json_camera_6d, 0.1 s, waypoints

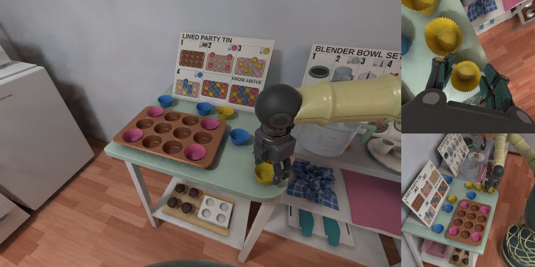R 204 98 521, 23 65 72, 43 59 -68, 62. Head 9 41. Camera 1263, 0 -75 -66
{"arm": {"position": [0.204, 0.098, 0.521], "rotation": [0.871, -0.469, 0.146, 0.434, 0.594, -0.678], "gripper": 0.062}, "head": [0.163, 0.720]}

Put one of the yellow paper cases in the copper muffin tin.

{"arm": {"position": [0.204, 0.096, 0.519], "rotation": [0.873, -0.468, 0.137, 0.426, 0.595, -0.681], "gripper": 0.062}, "head": [0.163, 0.720]}
